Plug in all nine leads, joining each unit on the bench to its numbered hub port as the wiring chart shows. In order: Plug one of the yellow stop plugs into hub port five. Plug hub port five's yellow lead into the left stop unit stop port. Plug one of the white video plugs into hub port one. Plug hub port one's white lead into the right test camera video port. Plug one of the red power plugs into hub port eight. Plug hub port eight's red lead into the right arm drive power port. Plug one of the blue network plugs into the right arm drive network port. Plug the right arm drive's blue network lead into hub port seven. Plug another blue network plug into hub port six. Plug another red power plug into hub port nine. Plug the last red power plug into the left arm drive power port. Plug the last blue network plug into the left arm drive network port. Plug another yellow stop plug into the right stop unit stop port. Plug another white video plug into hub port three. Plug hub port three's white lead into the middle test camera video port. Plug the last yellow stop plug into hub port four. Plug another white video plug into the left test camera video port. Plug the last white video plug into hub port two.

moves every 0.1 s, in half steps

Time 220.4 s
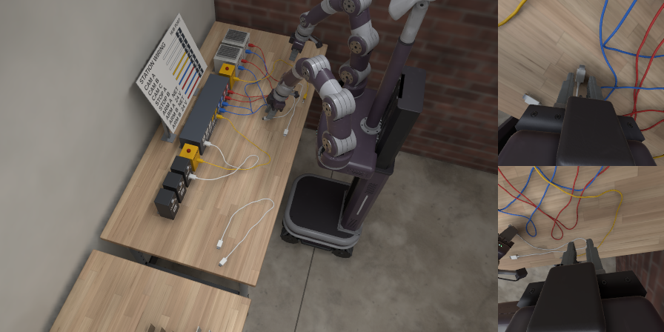C558 R550847612479598505529501596022e597740575 L522882554466594495486500599028e560772519

L499506498500498500500
L499508496500496500500
L499508496
L499510498
L501510497
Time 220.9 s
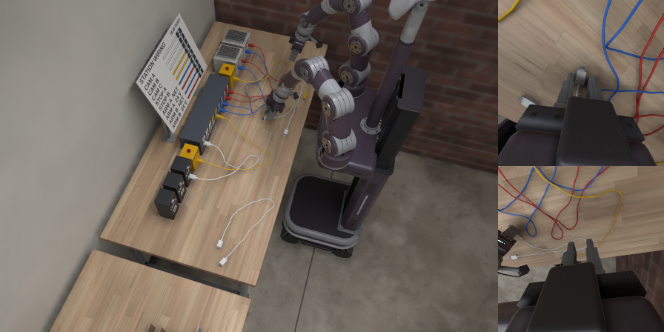C558 R550847612479598505529501596022e598740575 L521885554467594494484500599028e559774520

L501508497
L502508499
L501510497
L501510497
L501510497
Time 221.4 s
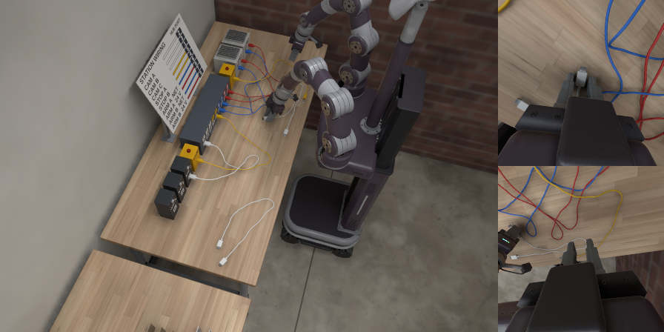C558 R550847612479598505529501596022e598740575 L521888554466594494484500599028e559776521

L501510497
L501498497
hold
hold
hold
hold
